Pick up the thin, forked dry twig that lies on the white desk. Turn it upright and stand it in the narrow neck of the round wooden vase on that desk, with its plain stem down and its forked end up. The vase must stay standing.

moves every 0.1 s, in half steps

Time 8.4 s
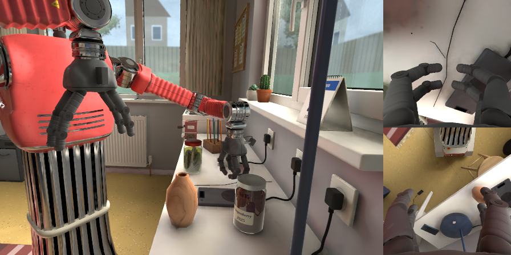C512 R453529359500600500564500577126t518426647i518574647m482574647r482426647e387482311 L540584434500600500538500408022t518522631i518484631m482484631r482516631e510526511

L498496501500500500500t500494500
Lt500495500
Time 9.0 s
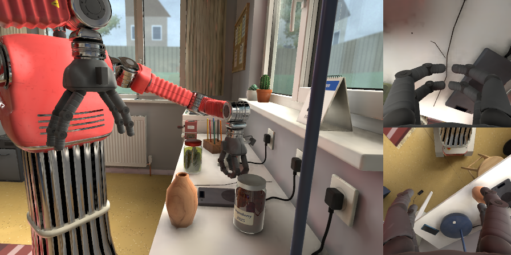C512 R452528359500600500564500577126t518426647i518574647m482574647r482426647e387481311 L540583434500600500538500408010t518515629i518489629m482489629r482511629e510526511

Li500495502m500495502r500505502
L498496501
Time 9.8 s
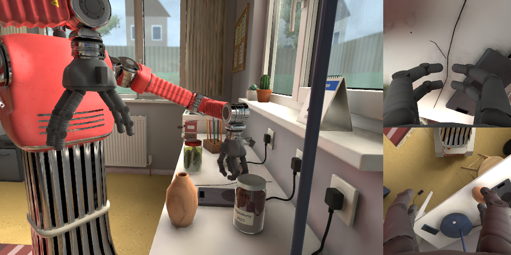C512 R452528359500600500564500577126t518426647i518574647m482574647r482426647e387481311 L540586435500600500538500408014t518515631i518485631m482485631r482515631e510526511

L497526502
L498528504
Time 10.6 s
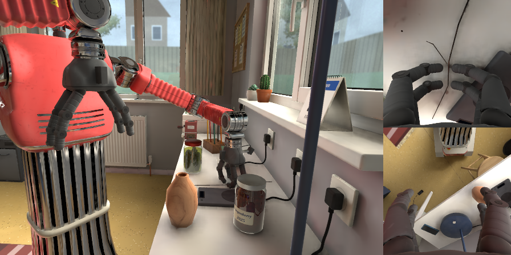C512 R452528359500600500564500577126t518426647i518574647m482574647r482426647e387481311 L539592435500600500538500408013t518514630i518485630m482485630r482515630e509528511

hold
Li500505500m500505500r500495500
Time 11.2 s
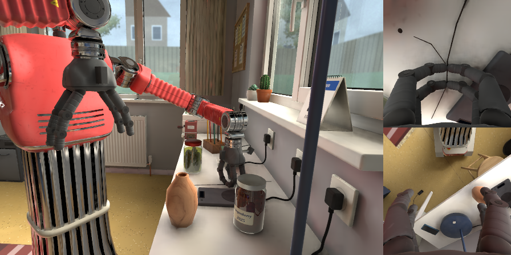C512 R452528359500600500564500577126t518426647i518574647m482574647r482426647e387481311 L539592435500600500538500408000t518507631i518492631m482492631r482507631e509528511

Lt500500499i500502498m500502498r500498498
Lt500498498i500505497m500505497r500495497
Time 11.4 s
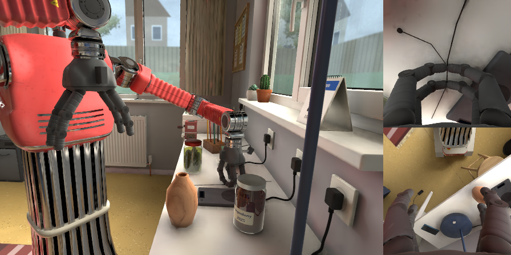C512 R452528359500600500564500577126t518426647i518574647m482574647r482426647e387481311 L539592435500600500538500408000t518507630i518492630m482493630r482508630e509528511

hold
L498492501m500504498
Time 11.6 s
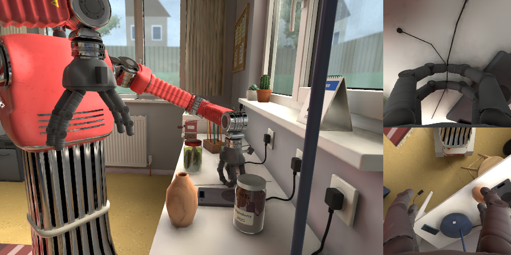C512 R452528359500600500564500577126t518426647i518574647m482574647r482426647e387481311 L539592435500600500538500408000t518507630i518493630m482493630r482508630e509528511

L498484501
L500476500
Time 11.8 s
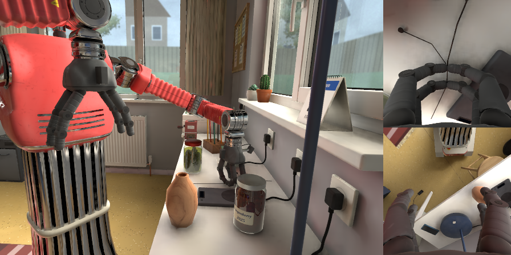C512 R452528359500600500564500577126t518426647i518574647m482574647r482426647e387481311 L539591435500600500538500408000t518507630i518493630m482493630r482507630e509528512

L498472501t500499499
L498468501
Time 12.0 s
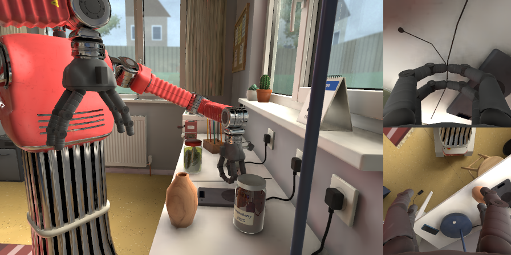C512 R452528359500600500564500577126t518426647i518574647m482574647r482426647e387481311 L539588435500600500538500408000t518507630i518493630m482493630r482507630e509527512

L500466500
L500476500
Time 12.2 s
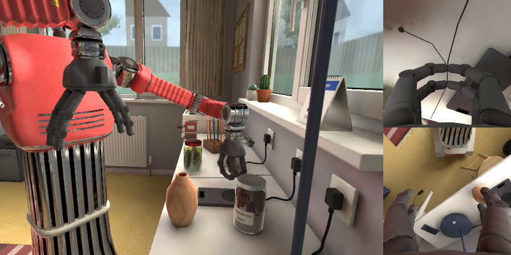C512 R452528359500600500564500577126t518426647i518574647m482574647r482426647e387481311 L539585435500600500538500408000t518508630i518493630m482493630r482507630e510526512

hold
hold
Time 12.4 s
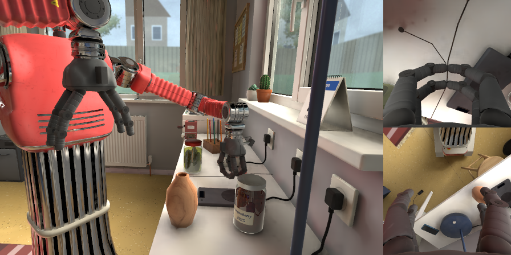C512 R452528359500600500564500577126t518426647i518574647m482574647r482426647e387481311 L539584435500600500538500408000t518508630i518493630m482493630r482507630e510526512

L498498501
hold
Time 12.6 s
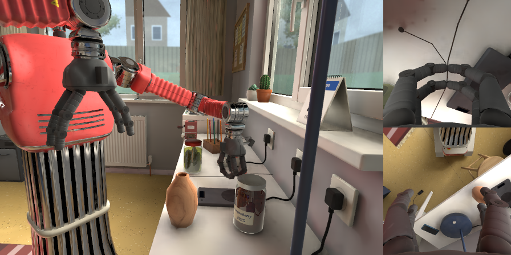C512 R452528359500600500564500577126t518426647i518574647m482574647r482426647e387481311 L539584435500600500538500408000t518508630i518493630m482493630r482507630e510526512

Lm500505497r500495497
L494490499501502497500
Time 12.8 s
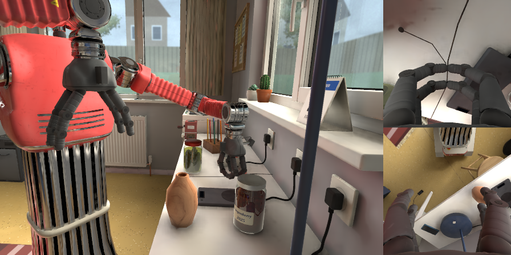C512 R452528359500600500564500577126t518426647i518574647m482574647r482426647e387481311 L539584435500600500538500408000t518508630i518493630m482493630r482507630e510526512

L488480496502504492500
L482464491501506484500
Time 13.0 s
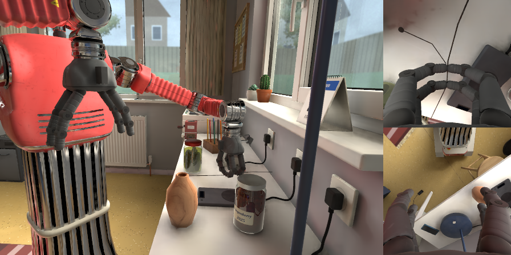C512 R452528359500600500564500577126t518426647i518574647m482574647r482426647e387481311 L538582435504600500536499407000t518508630i518493630m482493630r482507630e510525512

L473452485502510479500
L466440475502516474500
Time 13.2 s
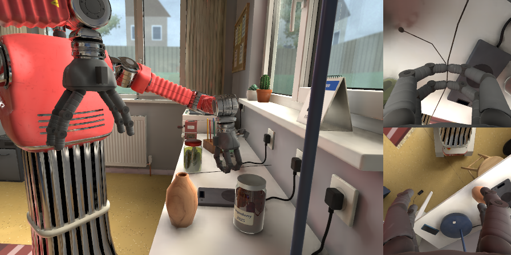C512 R452528359500600500564500577126t518426647i518574647m482574647r482426647e387481311 L535576433513599501532497405000t518508630i518493630m482493630r482507630e510524512

L462434466502520472500
L462432458501522470500
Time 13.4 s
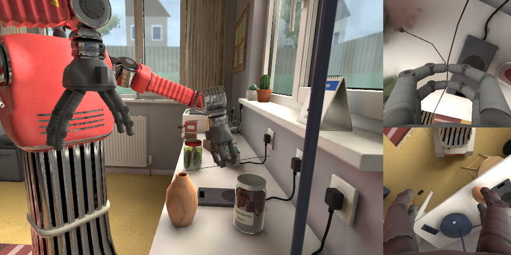C512 R452528359500600500564500577126t518426647i518574647m482574647r482426647e387481311 L531569428523597500524494403000t518508630i518493630m482493630r482507630e512523510

L461434454500522471500
L462436451498524472500
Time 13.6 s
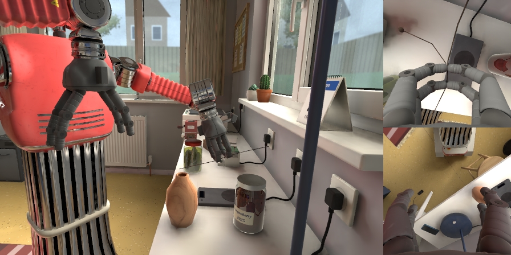C512 R452528359500600500564500577126t518426647i518574647m482574647r482426647e387481311 L528563423534594497515492401000t518508630i518493630m482493630r482507630e513523507

L464436447497526475500e517480454
L464442447497528475500e518470456
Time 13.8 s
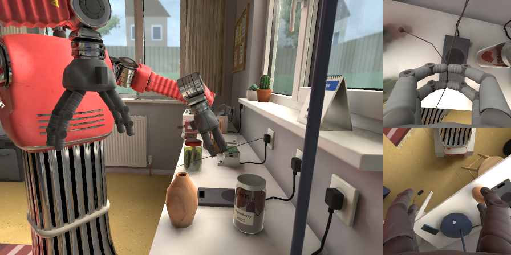C512 R452528359500600500564500577126t518426647i518574647m482574647r482426647e387481311 L524556417542591493504490401000t518508630i518493630m482493630r482507630e515521502

L464444447495528475500e518460456
L463446446494530477500i500503498e516464460
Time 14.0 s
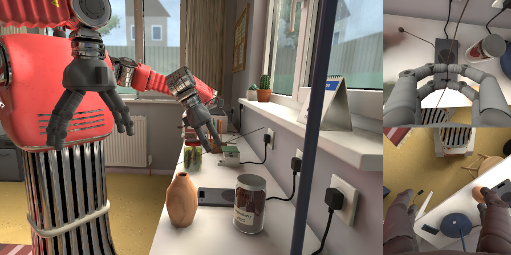C512 R452528359500600500564500577126t518426647i518574647m482574647r482426647e387481311 L521551412549586486493488401000t518508630i518493630m482493630r482507630e517517497

L465448446492530478500t500499500e512474460
L465450446491530480500
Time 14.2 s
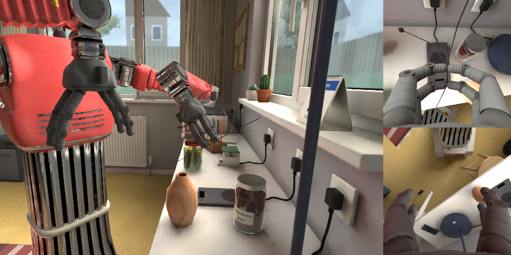C512 R452528359500600500564500577126t518426647i518574647m482574647r482426647e387481311 L517545405554581478481487403000t518508630i518493630m482493630r482507630e518514493

L466454451490530482500
L465454453490532482500
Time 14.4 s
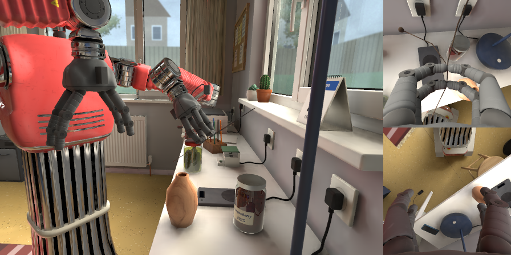C512 R452528359500600500564500577126t518426647i518574647m482574647r482426647e387481311 L514540400556577469469485406000t518508630i518493630m482493630r482507630e518513489

L465458453489532484500
L467460455487532485500
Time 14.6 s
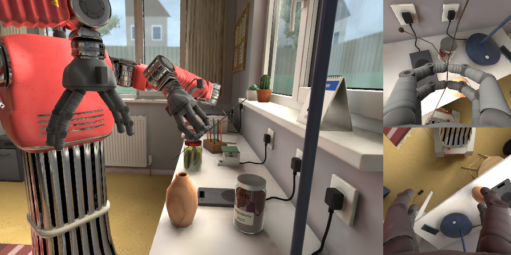C512 R452528359500600500564500577126t518426647i518574647m482574647r482426647e387481311 L510536394556572460457483411000t518508630i518493630m482493630r482507630e519512487

L469460458485532486500
L470462460485534486500
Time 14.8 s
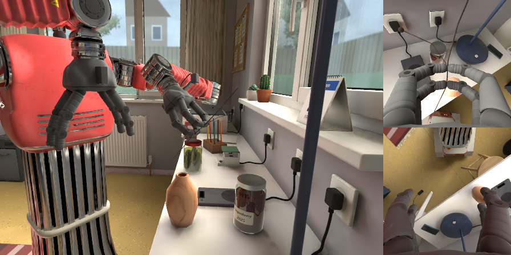C512 R452528359500600500564500577126t518426647i518574647m482574647r482426647e387481311 L507532389554567449446482418000t518508630i518493630m482493630r482507630e519511486

L472464463484532487500
L475468467483532490500
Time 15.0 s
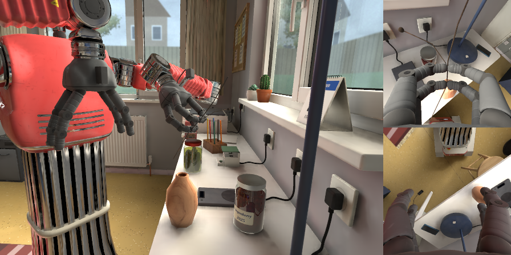C512 R452528359500600500564500577126t518426647i518574647m482574647r482426647e387481311 L504528385551561440436480426000t518508630i518493630m482493630r482507630e519510486

L476470468483532490500
L480472470482534491500
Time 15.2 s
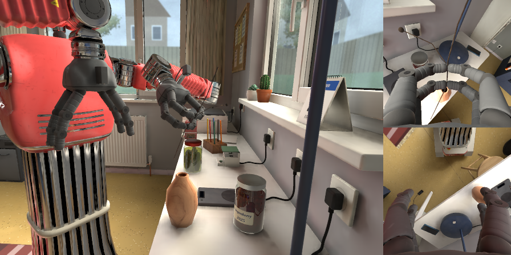C512 R452528359500600500564500577126t518426647i518574647m482574647r482426647e387481311 L502525381545556430427478435000t518508630i518493630m482493630r482507630e519510488

L481474472481534494500e495514535
L483476475481532494500
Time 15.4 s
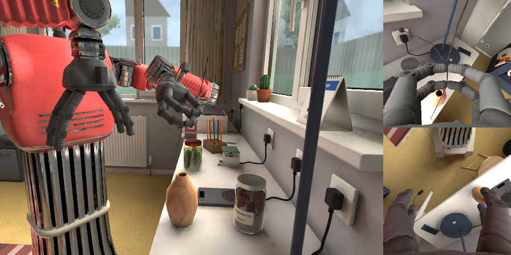C512 R452528359500600500564500577126t518426647i518574647m482574647r482426647e387481311 L500523378537550422419476446000t518508630i518493630m482493630r482507630e519512492

L486478480479532495500
L490480482478532496500
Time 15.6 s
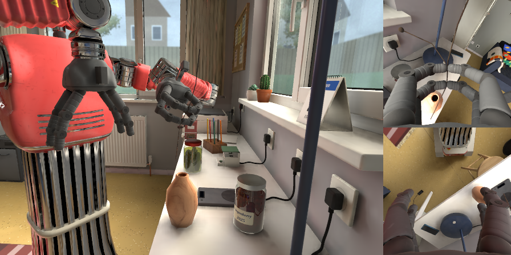C512 R452528359500600500564500577126t518426647i518574647m482574647r482426647e387481311 L498521375529543414413474458000t518508630i518493630m482493630r482507630e518513496

R499496503 L494484485479532498500
L497486485478532500500
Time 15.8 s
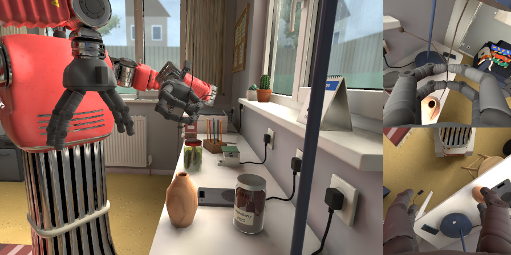C512 R452528360500600500564500577126t518426647i518574647m482574647r482426647e387481311 L498519374519536409409472470000t518508630i518493630m482493630r482507630e517513501

L499490488477532501500
L503494491477528501500
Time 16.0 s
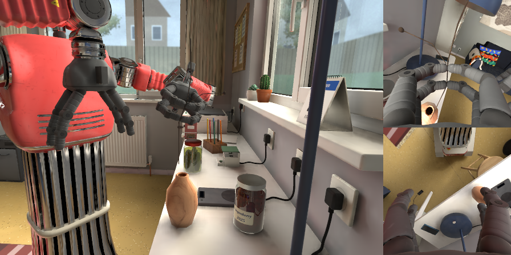C512 R452528360500600500564500577126t518426647i518574647m482574647r482426647e387481311 L497518372508528404406470483000t518508630i518493630m482493630r482507630e516514505

L505498494480524502500
L505498497485520503500
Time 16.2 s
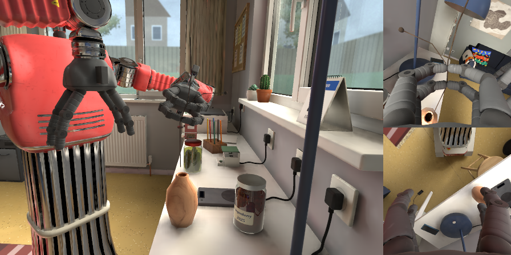C512 R452528360500600500564500577126t518426647i518574647m482574647r482426647e387481311 L498518371500522402406468493000t518508630i518493630m482493630r482507630e515514508

L504500499488514504500
L503498501491508501500
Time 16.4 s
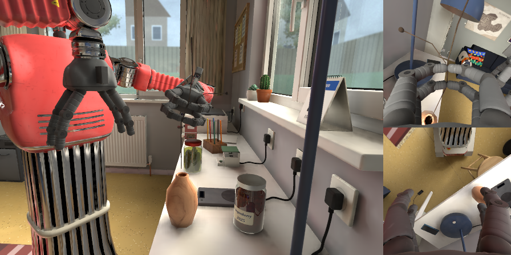C512 R452528360500600500564500577126t518426647i518574647m482574647r482426647e387481311 L498518371496518402406467498000t518508630i518493630m482493630r482507630e515513510

L500498500
Lm500505496
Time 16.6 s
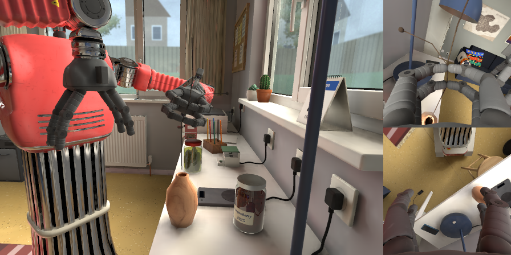C512 R452528360500600500564500577126t518426647i518574647m482574647r482426647e387481311 L499518371495517402406467499000t518508630i518493630m482493630r482507630e515514510

hold
hold
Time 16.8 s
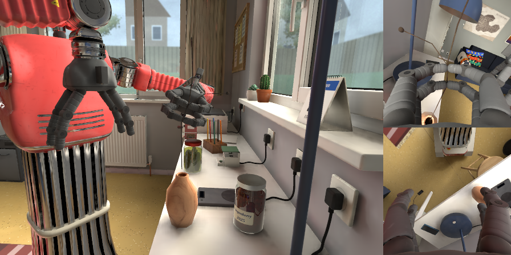C512 R452528360500600500564500577126t518426647i518574647m482574647r482426647e387481311 L499518371495517402406467499000t518508630i518493630m482493630r482507630e515514510

L498506501
L500518500r500495497
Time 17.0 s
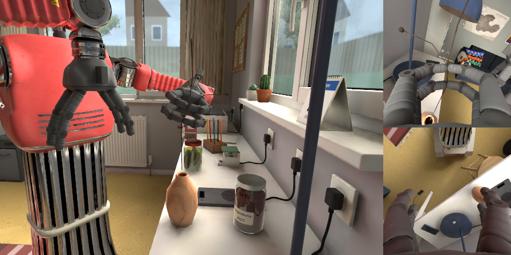C512 R452528360500600500564500577126t518426647i518574647m482574647r482426647e387481311 L498520371495517402406467499000t518508630i518493630m482493630r482507630e515514510

L499528503
L500534507
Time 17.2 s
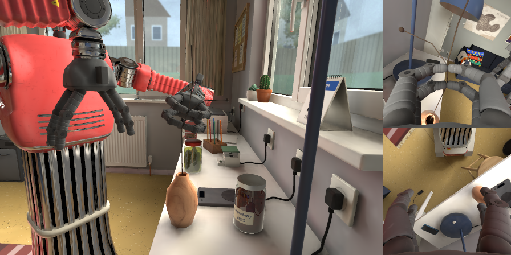C512 R452528360500600500564500577126t518426647i518574647m482574647r482426647e387481311 L499523371495517402406467499000t518508630i518493630m482493630r482507630e514516510

L500544510
L501550512e480542514
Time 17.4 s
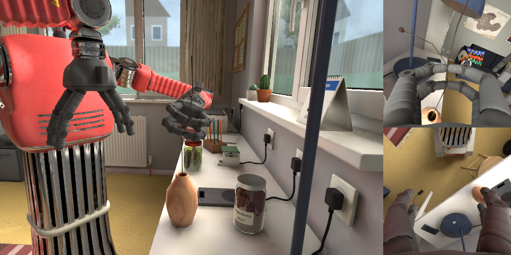C512 R452528360500600500564500577126t518426647i518574647m482574647r482426647e387481311 L499528372495517402406467499000t518508630i518493630m482493630r482507630e513519511

L499556513e476550514
L499560516m500505497e473552517
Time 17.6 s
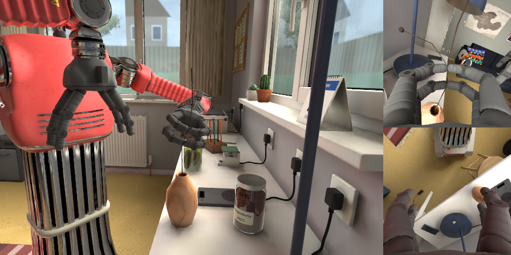C512 R452528360500600500564500577126t518426647i518574647m482574647r482426647e387481311 L499535374495517402406467499000t518508630i518493630m482493630r482507630e511524513

L500558514e474546515
L501554512e477538513
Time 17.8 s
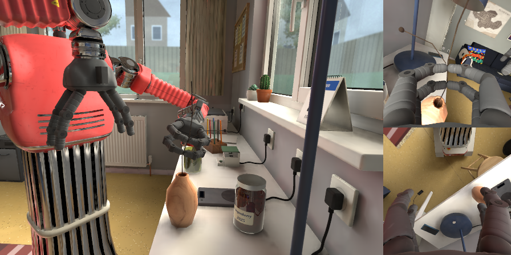C512 R452528360500600500564500577126t518426647i518574647m482574647r482426647e387481311 L499541375495517402406467499000t518508630i518493630m482493630r482507630e508529515

L500546510
L498538508
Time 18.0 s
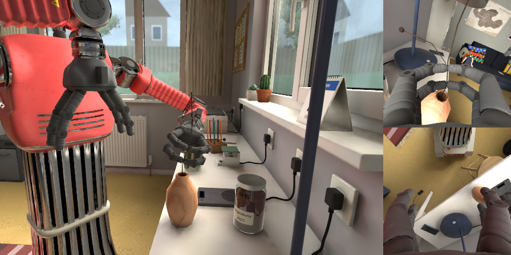C512 R452528360500600500564500577126t518426647i518574647m482574647r482426647e387481311 L499546376495517402406467499000t518508630i518493630m482493630r482507630e506532516

L498526508
L499520506e489516505
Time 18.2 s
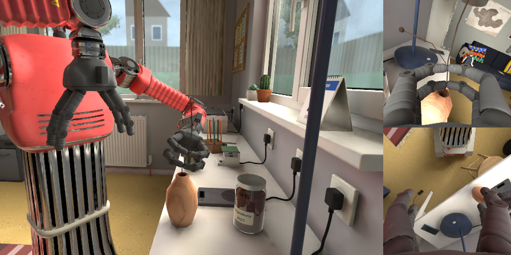C512 R452528360500600500564500577126t518426647i518574647m482574647r482426647e387481311 L499549377495517402406467499000t518508630i518493630m482493630r482507630e505533516

L499510503
hold
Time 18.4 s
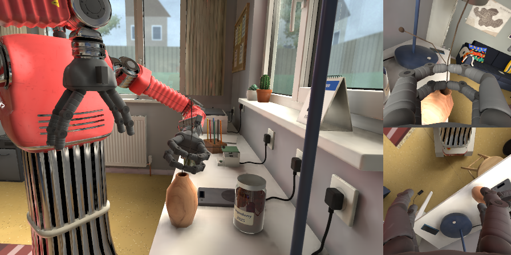C512 R452528360500600500564500577126t518426647i518574647m482574647r482426647e387481311 L499550377495517402406467499000t518508630i518493630m482493630r482507630e504535517

L498498501
hold
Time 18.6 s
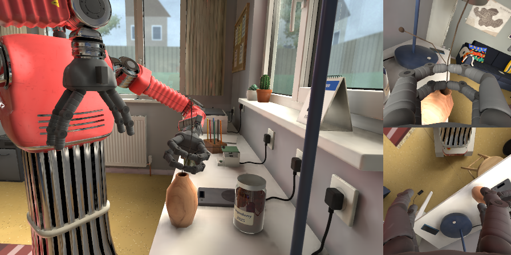C512 R452528360500600500564500577126t518426647i518574647m482574647r482426647e387481311 L499550377495517402406467499000t518508630i518493630m482493630r482507630e504535517

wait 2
Li500502499m500503498r500497498
Lt500501500i500501500m500501500r500499500
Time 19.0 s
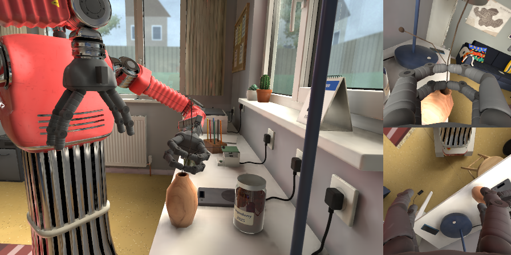C512 R452528360500600500564500577126t518426647i518574647m482574647r482426647e387481311 L499550377495517402406467499000t518508630i518493630m482493630r482507630e504535517

Li500499500m500499500r500501500
hold
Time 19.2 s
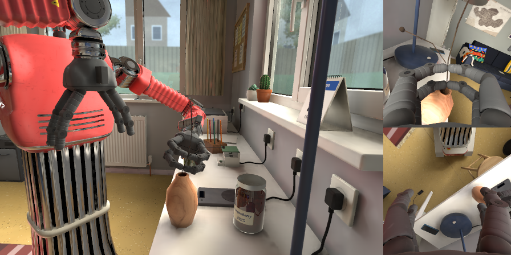C512 R452528360500600500564500577126t518426647i518574647m482574647r482426647e387481311 L499550377495517402406467499000t518508630i518493630m482492630r482508630e504535517

Lt500501500i500498500m500498500r500502500
Lt500504500i500495500m500496500r500504500
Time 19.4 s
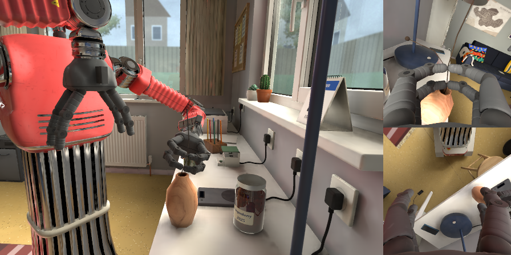C512 R452528360500600500564500577126t518426647i518574647m482574647r482426647e387481311 L499550377495517402406467499000t518509630i518492630m482492630r482508630e504535517

Lt500507500i500492500m500492500r500508500
Lt500510500i500489500m500490500r500510500
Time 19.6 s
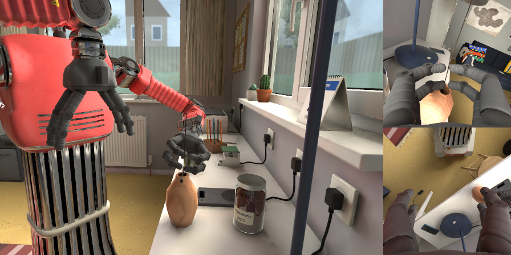C512 R452528360500600500564500577126t518426647i518574647m482574647r482426647e387481311 L499550377495517402406467499007t518512630i518489630m482489630r482511630e504535517

Lt500512502i500488501m500488501r500512501
Lt500512502i500488501m500488501r500512501
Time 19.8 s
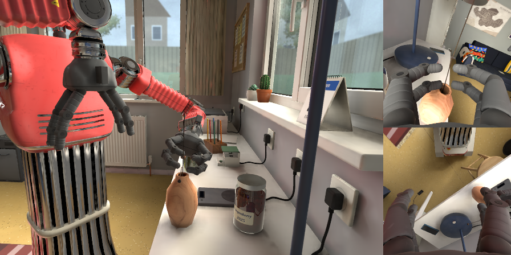C512 R452528360500600500564500577126t518426647i518574647m482574647r482426647e387481311 L499550377495517402406467499020t518519630i518482630m482482630r482518630e504535517

Lt500512501i500488500m500488500r500512500
Lt500509499i500490500m500490500r500510500
